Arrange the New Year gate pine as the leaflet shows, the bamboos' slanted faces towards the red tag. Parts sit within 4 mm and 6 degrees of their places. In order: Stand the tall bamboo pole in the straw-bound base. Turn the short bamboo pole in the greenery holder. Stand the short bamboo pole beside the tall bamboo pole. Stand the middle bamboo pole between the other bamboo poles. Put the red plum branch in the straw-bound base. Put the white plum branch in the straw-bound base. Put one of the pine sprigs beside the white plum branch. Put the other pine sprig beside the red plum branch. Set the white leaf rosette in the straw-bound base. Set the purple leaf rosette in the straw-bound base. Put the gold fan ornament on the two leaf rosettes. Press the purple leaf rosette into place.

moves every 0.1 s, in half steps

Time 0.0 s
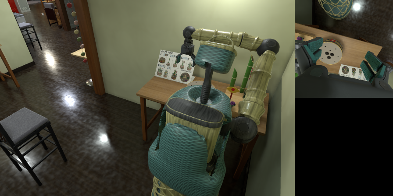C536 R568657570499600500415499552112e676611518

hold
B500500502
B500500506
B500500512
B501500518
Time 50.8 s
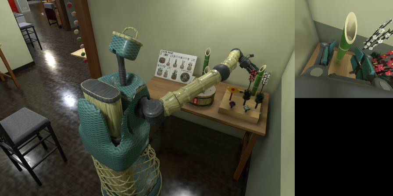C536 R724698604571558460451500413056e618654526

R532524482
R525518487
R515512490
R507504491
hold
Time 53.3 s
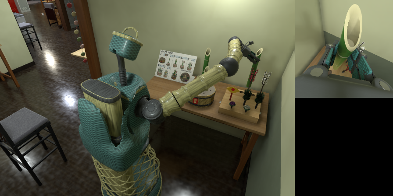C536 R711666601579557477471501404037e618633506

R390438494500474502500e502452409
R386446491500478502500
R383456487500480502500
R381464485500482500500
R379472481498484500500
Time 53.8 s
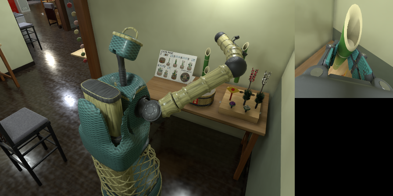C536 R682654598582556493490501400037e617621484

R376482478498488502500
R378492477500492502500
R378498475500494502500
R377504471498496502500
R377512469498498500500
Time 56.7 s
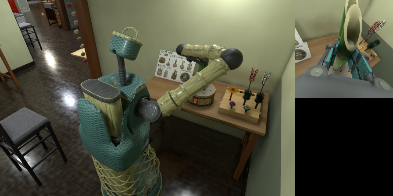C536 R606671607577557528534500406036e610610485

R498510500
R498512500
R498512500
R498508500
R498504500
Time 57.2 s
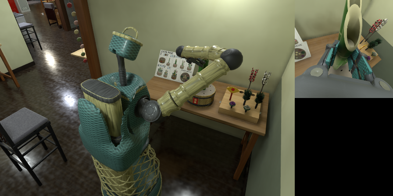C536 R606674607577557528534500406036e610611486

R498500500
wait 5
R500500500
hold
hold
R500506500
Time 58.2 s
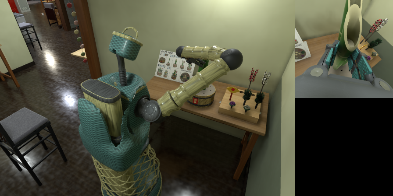C536 R606675608577557528534500406036e610611486

R502518498
R502530498
R502536500500500500500
R502538500500500500500
R502536500
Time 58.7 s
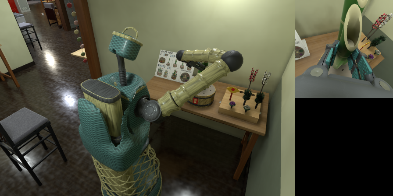C536 R606684607577558528534501406036e612614487

R500528500
R500518500500500500510
hold
hold
R498500500
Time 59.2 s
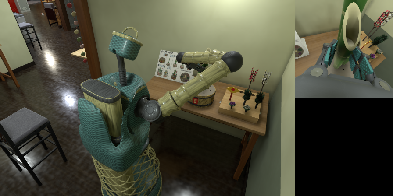C536 R607687607576558529534502406047e613616489

hold
hold
hold
hold
R490492497e502502498
R479482493
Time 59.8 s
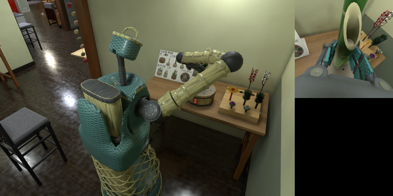C536 R606687607577558528534501406047e613616489

R462470485
R450460474
R453462466500502500500
R467470462500504502500
R493486459498506500500
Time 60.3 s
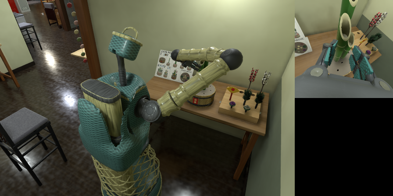C536 R595678600577558528533502406047e610610485

R518502453498508500500
R548520447500510500500
R573536444500512500500
R590544448500512500500
R597544457500512500500
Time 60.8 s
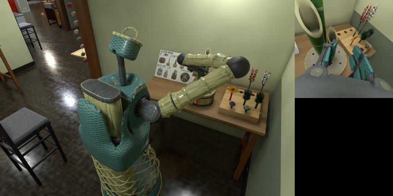C536 R607683587579558521525501403047e616617470

R603538471500512500500
R611534482498512498483e526546464
R614528491498512498500
R615526501500512500500
R616522509502510498500
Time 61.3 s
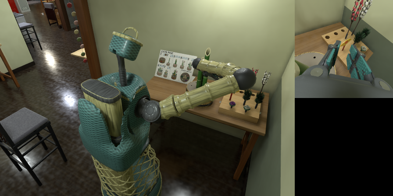C536 R641694580580558511513501401030e622628462

R617520513500510498500
R616520511500510498500
R615520513502508498500
R610522512502508498500
R602522511500508498500
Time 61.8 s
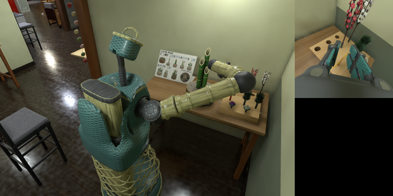C536 R673700583582558503503501400030e625635465

R584524511
R570524509500502500500
R559524504502502500500
R549526504
R533520504
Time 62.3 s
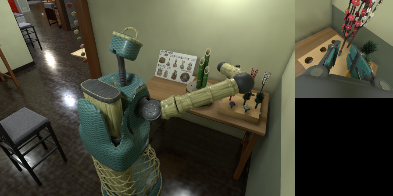C536 R693708584581558500500501400030e627640470

R519512504
hold
R500498502
hold
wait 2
R506504499
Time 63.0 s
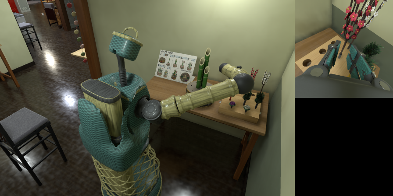C536 R695710585582558501500501400030e628641471

R516510498
R528520498
R532524500
R534524500
R532520500
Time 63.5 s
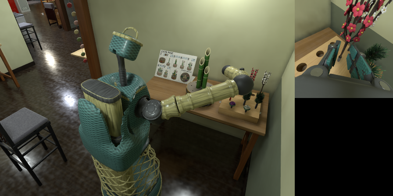C536 R702715584582558501500501400030e629644473

R522514499
R514510500
R506502501500500498500
hold
hold
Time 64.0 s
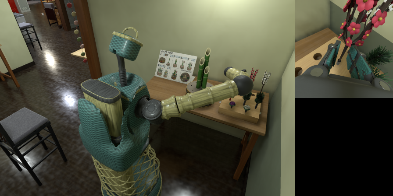C536 R707718584582557500500501400030e629646474

R498498500500500500470
R496500502
hold
hold
hold
R500498500
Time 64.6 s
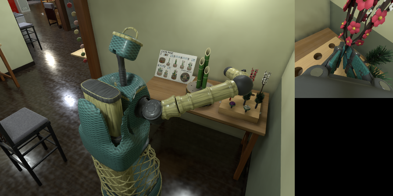C536 R707718584582557500500501400008e629646474

hold
hold
hold
R498486500
R498470500
R498448498
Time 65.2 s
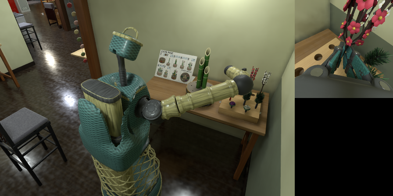C536 R707715584582557500500501400008e629644474

R498434498
R498438500
R494450503500496500500
R481466509500488500500
R466474515500476500500
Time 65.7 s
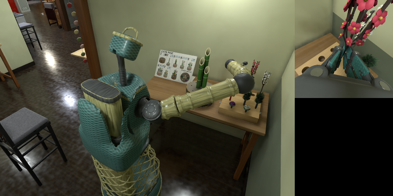C536 R705701585582557504504501400008e627639470

R443474524500462500500
R423468532500448500500
R412464536502440500500
R406464538502434500500
R400468541502432500500
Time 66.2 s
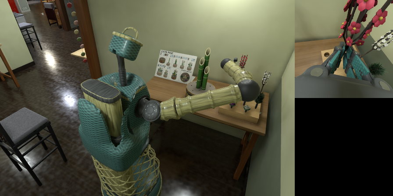C536 R682691595568556546556501417008e626639452

R398470539502432502500e498518440
R396474538500432502500e498516450
R398476535500432502500
R401480533502436502500
R407482532502442502500
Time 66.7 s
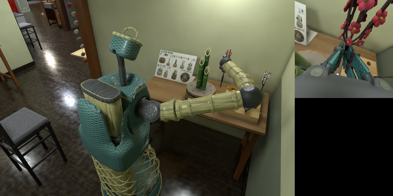C536 R657685604534556576591501459008e625642441

R415486529502448500500
R425490526502454500500
R440494520502462502500
R457498514500472502500
R473504510500482502500
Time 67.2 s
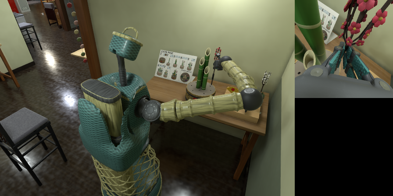C536 R638683610502555583600501497008e627646442

R487512506
R494512503500498500500
hold
hold
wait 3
R500504500
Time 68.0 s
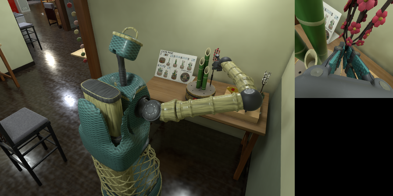C536 R637685610500555583600501499008e627647443

R502510498
R500512498
R498510498
R498510500
R498510500
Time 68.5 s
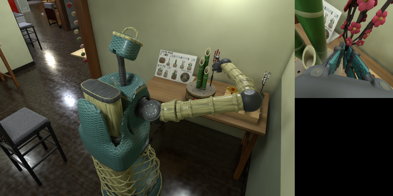C536 R638688610500555583600501499008e627648442

R498510500
R500510500
R500510500
R500510500
R498510500
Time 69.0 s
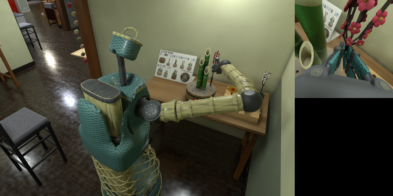C536 R638691610500555584600502499008e628649442

R498510500
R500510502
R500510502
R500510500
R500510500
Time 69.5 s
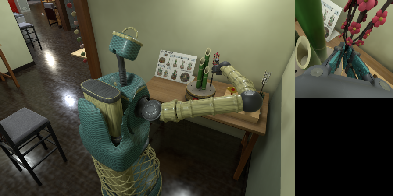C536 R638694610500555584600502499008e628650443

R500510500
R500512500
R500512500
R500510500
R500510500498498500500
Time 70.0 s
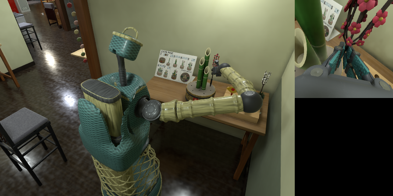C536 R638697610500555584600502499008e628651443

R500510500
R500510500
R500510500
R500510500
R500510502
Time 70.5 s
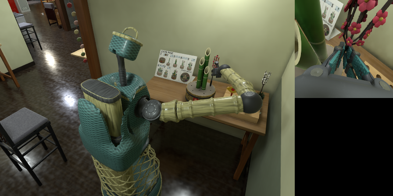C536 R638700610498555583600502500008e629652443

R500512500
R500510500
hold
R500498500
hold
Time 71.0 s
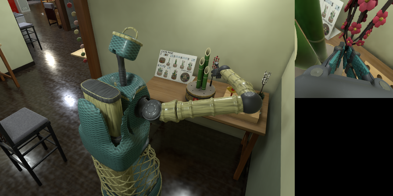C536 R639702610498555583600502500008e629653444

hold
hold
hold
hold
R498500500500500498510
R498500500500500498504
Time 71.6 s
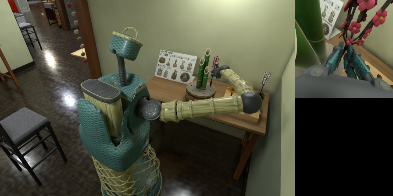C536 R639702610499555583600502500017e629653444

R500498500500500500513
hold
R498500500
hold
hold
hold
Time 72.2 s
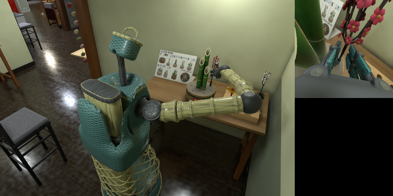C536 R639702610499555583600502500024e629653444

hold
hold
hold
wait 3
R498500502
hold
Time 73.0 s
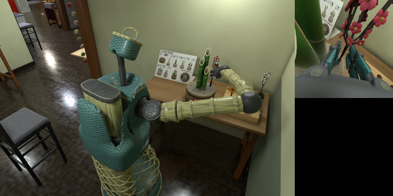C536 R639702611499555583600502500024e629653444

hold
R498498500
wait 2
R499494492
R499484480
R501470458500502498500
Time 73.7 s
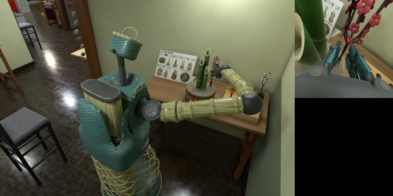C536 R638700607499555583600502500024e629653442

R504460439500504498500
R513454432500508500500
R528456432498514500506
R545468440498522500500
R562480452498530500500
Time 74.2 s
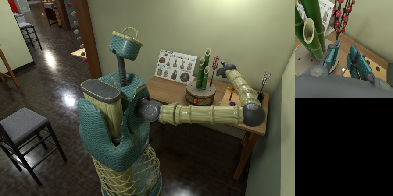C536 R646690589511556582599502486030e624657424

R585498469498542500500
R603514483498556500500
R610522490496562501500e506478531
R608524492498566498500
R603528489498568498500
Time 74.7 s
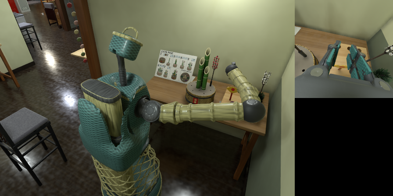C536 R675695584550558564578502437030e625653427

R597526487500570498500
R591526484499570496500
R584528481499570496500
R580528482500570498500
R576528482498568498500
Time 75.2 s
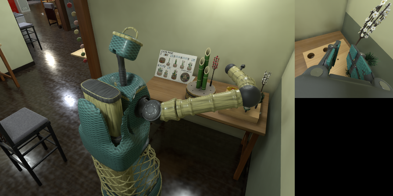C536 R699703579579558521524502403030e628646449

R568524483498562498500
R559520486498554498500
R547518488498542498500
R537516491500530498500
R528514494500518498500
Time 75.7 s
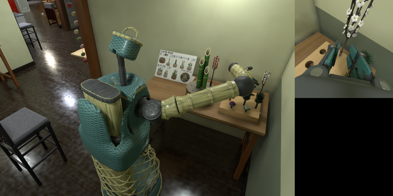C536 R713708575581558488485501401030e629644471

R520512497
R512508498
hold
hold
hold
hold
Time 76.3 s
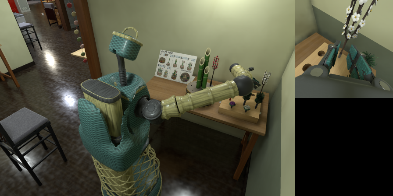C536 R715710575581558487483501401030e629645473

R508504499500502500500
R516510496
R526518495
R533522494
R534524496
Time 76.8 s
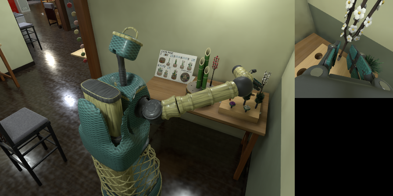C536 R722715573580558486482501402030e630648475

R530520496
R522514497
R514508496
hold
R500500500
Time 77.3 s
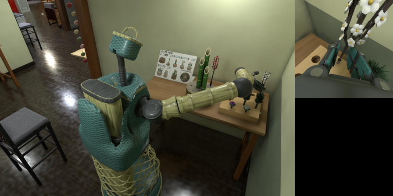C536 R727718572581558486482501402030e631650476

R498498500500498500470
hold
hold
hold
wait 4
R498484502
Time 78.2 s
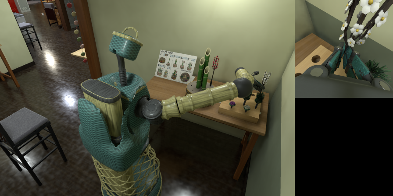C536 R727718572581558487483501401007e631650476

R498468502
R498448500
R498432500
R498420500
R496414502500502498500
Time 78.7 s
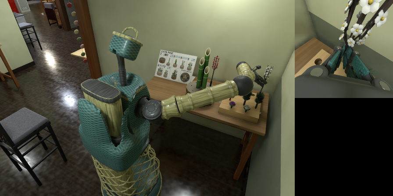C536 R727703573581558487483501401007e629645474

R493414505
R489412507
R481412512
R476414517
R469418522e487472510
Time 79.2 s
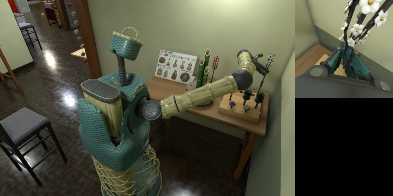C536 R723679575581557486483501401007e626636475

R459424527
R446424537
R433424547
R419434557500502500500
R409446564
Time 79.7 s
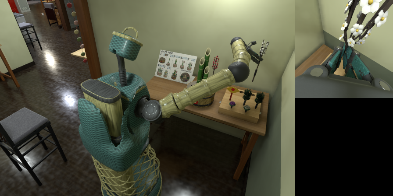C536 R707659586581557486482501402007e620626481

R404460569
R402468571500502500500
R400476571
R398480572
R398480570
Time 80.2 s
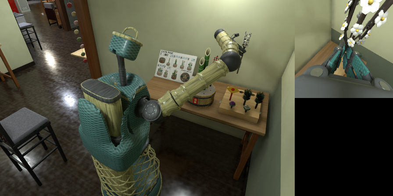C536 R680651606581557486482501402007e613617496

R398480570
R398484570
R396488568500496502500
R393496562500490502500
R390504555500484500500e478490531
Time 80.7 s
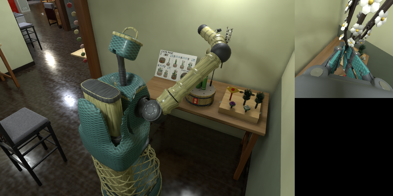C536 R652648625581558489485501401007e603611511

R389518545500478500500
R388532537500468502500
R390548522500458502500
R398560507500450502500
R412574491500444502500
